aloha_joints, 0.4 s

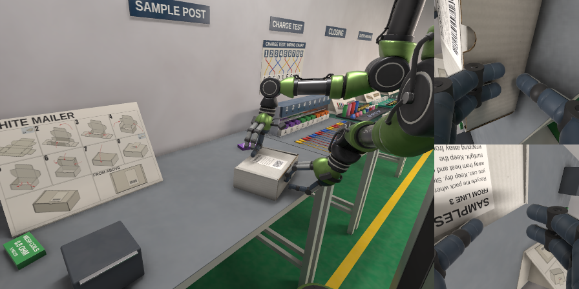R joints -6 -3 90 8 -82 -81, 453 -62 114, 8 75 -66, 1 66 75, 44, tips 0 -33 146, 12 28 146, -12 27 146. L joints -75 -13 82 -19 -65 82, 303 -30 40, 85 0 -53, -53 0 -85, 13, tips 0 18 145, 12 -10 143, -12 -12 144. Torso joints 829. Base. Camera 200 674 432, 44 -82 -37, -88 -47 0
[-1.301, -0.220, 1.423, -0.332, -1.139, 1.437, 0.10, 0.000, 0.018, 0.145, 0.012, -0.010, 0.143, -0.012, -0.012, 0.144, -0.107, -0.058, 1.563, 0.147, -1.432, -1.411, 0.35, 0.000, -0.033, 0.146, 0.012, 0.028, 0.146, -0.012, 0.027, 0.146, 0.829, 0.000, 0.000, 0.000]

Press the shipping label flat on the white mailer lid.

[-1.281, -0.213, 1.420, -0.326, -1.135, 1.413, 0.19, 0.000, 0.019, 0.145, 0.012, -0.024, 0.149, -0.012, -0.022, 0.148, -0.121, -0.178, 1.648, 0.156, -1.439, -1.398, 0.46, 0.000, -0.046, 0.148, 0.012, 0.028, 0.146, -0.012, 0.027, 0.146, 0.828, 0.000, 0.000, 0.000]
